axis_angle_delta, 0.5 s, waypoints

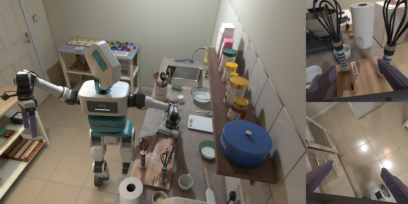R 487 -280 409, 34 0 -94, -66 -71 -25, 128. L 395 405 155, 79 -30 -53, -32 -94 5, 108. Base. Camera 1213 342 1193, -79 0 -61, -3 100 4

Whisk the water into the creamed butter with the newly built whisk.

right position: 0.0 0.0 0.0
left position: -1.5 -8.8 2.2; rotation: -0.16 -0.53 -0.83 22.8
base: 0.0 0.0 0.0
